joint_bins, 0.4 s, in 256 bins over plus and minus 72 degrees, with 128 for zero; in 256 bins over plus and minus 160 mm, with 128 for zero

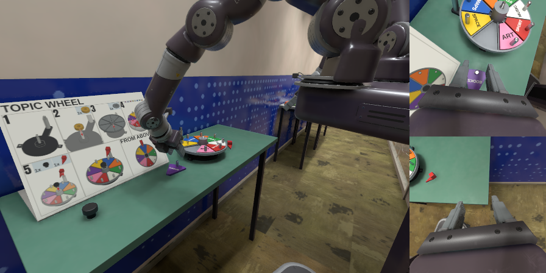R joints 33 26 45 89 90 33 33, 479 -314 186, 54 31 -78, 50 -87 0, 62. L joints 38 51 64 34 57 52 41, 477 329 67, 37 -55 -75, -83 -56 0, 40. Torso joints 781. Base. Camera -139 621 361, 78 -53 -32, -55 -83 3

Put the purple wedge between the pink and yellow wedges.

128 128 128 128 128 128 128 168 129 131 127 127 127 128 127 109 128 128 128 128
